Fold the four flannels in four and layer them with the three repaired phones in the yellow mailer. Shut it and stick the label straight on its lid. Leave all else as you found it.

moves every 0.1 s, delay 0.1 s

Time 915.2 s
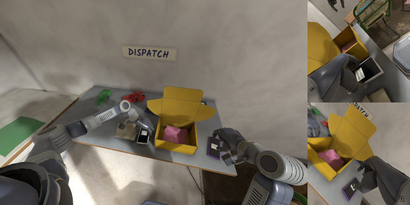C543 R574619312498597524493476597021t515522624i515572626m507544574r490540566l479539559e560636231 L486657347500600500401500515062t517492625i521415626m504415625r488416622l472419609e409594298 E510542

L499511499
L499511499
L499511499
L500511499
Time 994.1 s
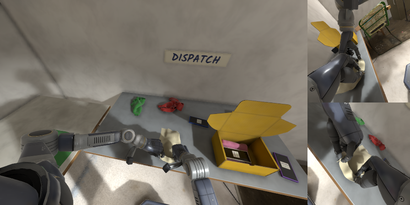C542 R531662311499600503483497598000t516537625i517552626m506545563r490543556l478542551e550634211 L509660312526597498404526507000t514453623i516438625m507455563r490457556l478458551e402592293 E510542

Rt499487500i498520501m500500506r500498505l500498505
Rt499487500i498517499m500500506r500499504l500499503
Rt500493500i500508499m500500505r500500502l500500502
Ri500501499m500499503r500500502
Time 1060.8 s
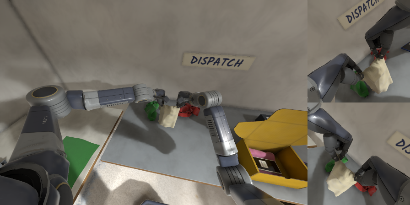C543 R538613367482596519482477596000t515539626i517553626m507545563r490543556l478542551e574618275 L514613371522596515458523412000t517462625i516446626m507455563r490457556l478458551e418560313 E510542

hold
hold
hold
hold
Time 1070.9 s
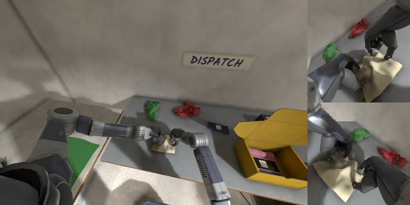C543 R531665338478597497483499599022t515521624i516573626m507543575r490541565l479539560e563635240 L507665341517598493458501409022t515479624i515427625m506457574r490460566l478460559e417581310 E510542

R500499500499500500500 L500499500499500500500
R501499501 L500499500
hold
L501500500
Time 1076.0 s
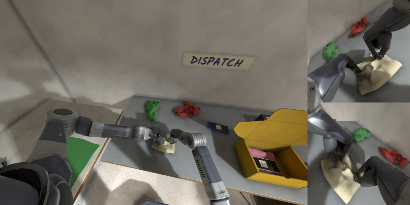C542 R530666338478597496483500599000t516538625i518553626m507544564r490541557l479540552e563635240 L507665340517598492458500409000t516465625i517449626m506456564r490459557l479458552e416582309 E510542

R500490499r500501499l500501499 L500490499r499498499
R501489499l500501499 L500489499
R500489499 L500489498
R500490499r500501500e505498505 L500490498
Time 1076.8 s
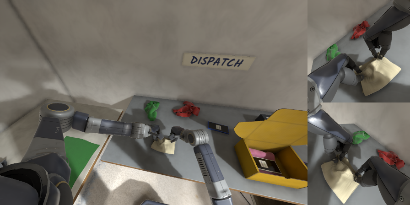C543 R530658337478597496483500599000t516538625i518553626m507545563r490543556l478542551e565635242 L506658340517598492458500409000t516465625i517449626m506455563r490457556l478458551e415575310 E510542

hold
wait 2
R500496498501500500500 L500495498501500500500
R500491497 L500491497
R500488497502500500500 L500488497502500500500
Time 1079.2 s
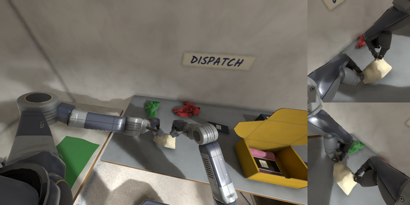C543 R529634332479598505483492598000t516538625i518552626m507545563r490543556l478542551e566634246 L506634335519598500458508410000t516465625i517449626m506455563r490457556l478458551e410562308 E510542

R498479484502500499500 L498479485502500500500
R498480481502500499500 L498480481503500500500
R498482480502500500500 L498482479
R498486481502500500500 L498486481502500499500
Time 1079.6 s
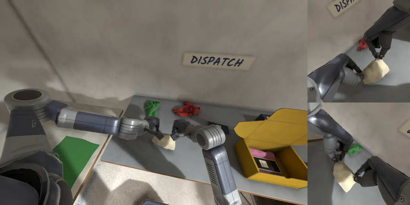C543 R528626325480598508483489598000t516538625i518552626m507545563r490543556l478542551e565634246 L505626328519598504458512410000t516465625i517449626m506455563r490457556l478458551e408559307 E510542

R499489485 L499489485e500494499
R500494491e500499497 L500494491e501495501
Re502501501
R500501500500500500500
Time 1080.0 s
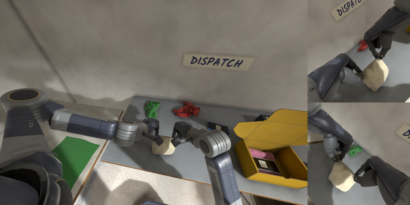C542 R528623321480598509483487598000t516538625i518552626m507545563r490543556l478542551e565635244 L504623324520598505458513410000t516465625i517449626m506455563r490457556l478458551e407558306 E510542

R500499500
hold
hold
hold
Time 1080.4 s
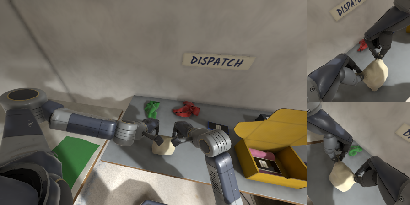C542 R527623321480598509483487598000t516538625i518552626m507545563r490543556l478542551e565634244 L504623324520598505458513410000t516465625i517449626m506455563r490457556l478458551e407558306 E510542

hold
hold
hold
hold
hold
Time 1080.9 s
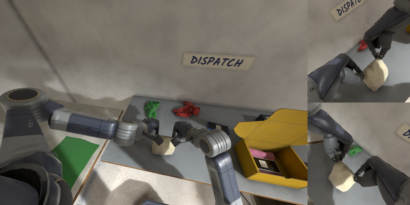C543 R527623321480598509483487598000t516538625i518552626m507545563r490543556l478542551e565634244 L504623324520598505458513410000t516465625i517449626m506455563r490457556l478458551e407558306 E510542

hold
R500492498503499499500 L500492498503501501500
R500484497505498497500 L500484496506502501500
R500479494507498496500 L501479494508503501500
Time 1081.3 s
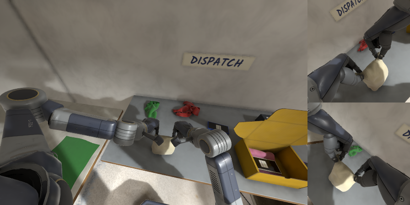C543 R527621320481598512482485597000t516538625i518552626m507545563r490543556l478542551e565634245 L504621323519598508457515411000t516465625i517449626m506455563r490457556l478458551e407556306 E510542

R499476492508498495500 L500476492509503501500e501485499
R499475490509498495500 L501475491509504501500e502483499
R500476489509498495500 L501476490509504501500e503485499
R501477487509498495500 L501477487510503502500e505487502
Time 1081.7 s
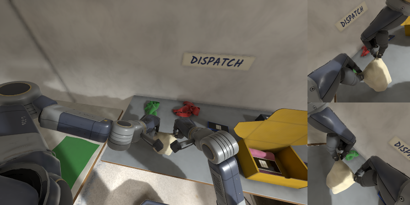C543 R527612318487597522478476594000t516538625i518552626m507545563r490543556l478542551e566633248 L505612321519597518453525415000t516464625i517449626m506455563r490457556l478458551e407551306 E510542

R501479485508499496500 L501479485510503502500e507488503
R500482485507499497500 L501482486509503501500e508489503
R500485487506499497500 L501486487507502501500
R501492492 L500492491
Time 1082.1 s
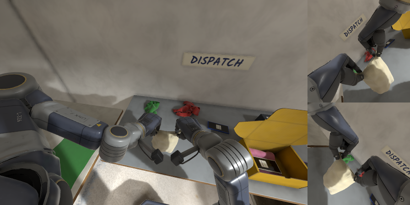C543 R528603313492594534474465590000t516538625i518552626m507545563r490543556l478542551e567632251 L505602316518593531448535422000t516464625i517449626m506455563r490457556l478458551e410546307 E510542

L500497497501501500500
L500500500
hold
hold
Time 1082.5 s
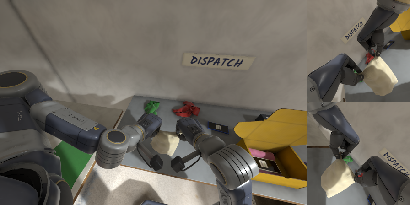C542 R528601312493593536473464589000t516538625i518552626m507545563r490543556l478542551e567632252 L505601315518593533447538424000t516464625i517448626m506455563r490457556l478458551e411545307 E510542

hold
hold
hold
hold
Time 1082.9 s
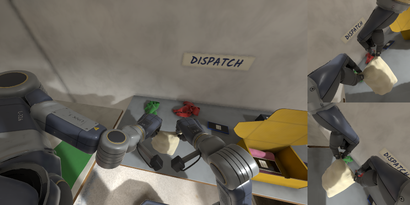C542 R528601312493593536473464589000t516538625i518552626m507545563r490543556l478542551e567632252 L505601315518593533447538424000t516464625i517448626m506455563r490457556l478458551e411545307 E510542

hold
hold
hold
hold
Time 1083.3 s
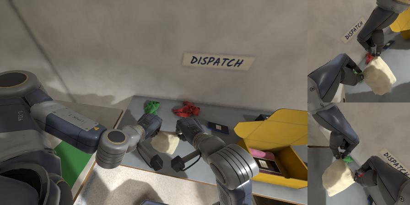C542 R528601312493593536473464589000t516538625i518552626m507545563r490543556l478542551e567632252 L505601315518593533447538424000t516464625i517448626m506455563r490457556l478458551e411545307 E510542

Le499507500
Le497518501
Le496525501
Le496520501
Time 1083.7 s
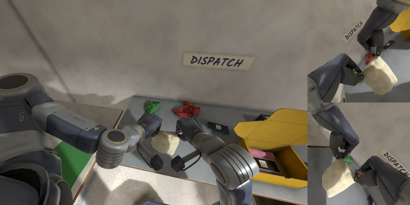C542 R528601312493593536473464589000t516538625i518552626m507545563r490543556l478542551e567632252 L505601315518593533447538424000t516464625i517448626m506455563r490457556l478458551e410548308 E510542

hold
hold
R500500498501500500500
hold
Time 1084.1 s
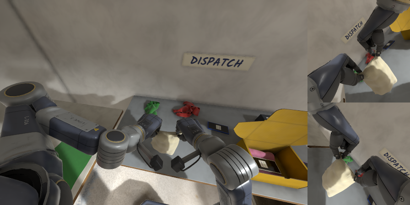C542 R528601312494593536473464589000t516538625i518552626m507545563r490543556l478542551e566633251 L505601315518593533447538424000t516464625i517448626m506455563r490457556l478458551e410554308 E510542

hold
hold
B499496500
B498490500
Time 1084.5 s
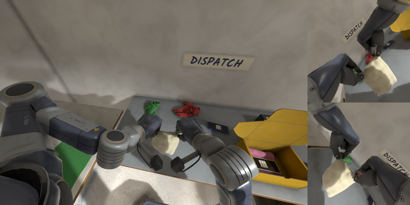C542 R528601311494593537473463589000t516538625i518552626m507545563r490543556l478542551e567633250 L505601315518593533447538424000t516464625i517448626m506455563r490457556l478458551e410554308 E510542

L502499498 B496482500
B494474500
B493466500
B492460500
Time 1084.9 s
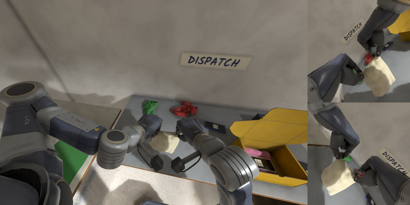C543 R528601311494593537473463589000t516538625i518552626m507545563r490543556l478542551e568633250 L506601314518593533447538424000t516464625i517449626m506455563r490457556l478458551e411554308 E510542

B491455500
B489450499
B488445499
B487440500
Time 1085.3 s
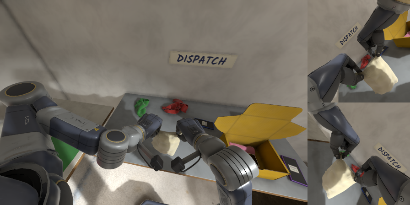C543 R528601311494593537473463589000t516538625i518552626m507545563r490543556l478542551e567633250 L505601315518593533447538424000t516464625i517448626m506455563r490457556l478458551e410554308 E510542

B487437500
B486434500
B486433499
B486432499
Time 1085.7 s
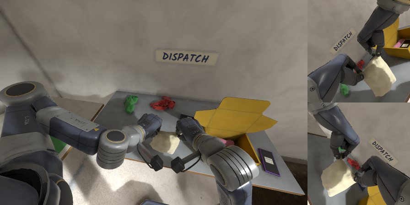C542 R528601311494593537473463589000t516538625i518552626m507545563r490543556l478542551e566633250 L505601315518593533447538424000t516464625i517449626m506455563r490457556l478458551e410554308 E510542

B486431500
B485431500
B486433500
B486436499
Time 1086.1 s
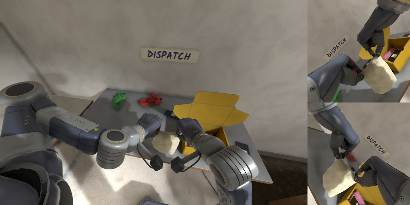C543 R528601311493593537473463589000t516538625i518552626m507545563r490543556l478542551e566633250 L505601315518593533447538424000t516464625i517449626m506455563r490457556l478458551e410554308 E510542

B487439499
B488443500
B489448500
B490453500
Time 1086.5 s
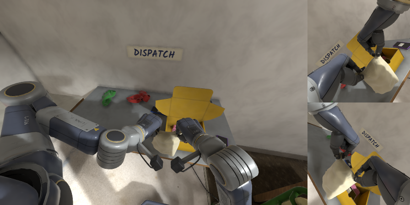C542 R528601312493593537473463589000t516538625i518552626m507545563r490543556l478542551e566633251 L505601315518593534447538424000t516464625i517449626m506455563r490457556l478458551e409554308 E510542

B491458500
B493464500
B494471499
B495479500
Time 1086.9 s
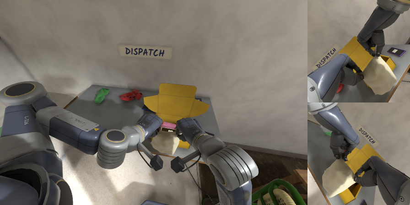C542 R528601312493593537473463589000t516538625i518552626m507545563r490543556l478542551e566633251 L505601315517593534447538424000t516464625i517449626m506455563r490457556l478458551e409554308 E510542

B497486500
B499493500
hold
hold
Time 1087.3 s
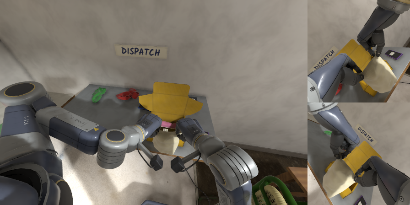C542 R527601312493593537473463589000t516538625i518552626m507545563r490543556l478542551e566633251 L505601315517593534447538424000t516464625i517448626m506455563r490457556l478458551e409554308 E510542

hold
hold
hold
hold
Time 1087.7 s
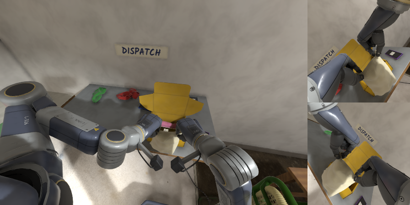C543 R528601311494593537473463589000t516538625i518552626m507545563r490543556l478542551e567633250 L505601315518593533447538424000t516464625i517448626m506455563r490457556l478458551e410554308 E510542

hold
hold
hold
hold
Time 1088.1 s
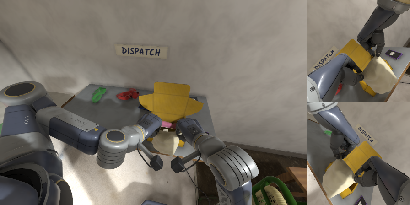C542 R528601311493593537473463589000t516538625i518552626m507545563r490543556l478542551e566633250 L505601315518593533447538424000t516464625i517449626m506455563r490457556l478458551e410554308 E510542

hold
hold
hold
hold
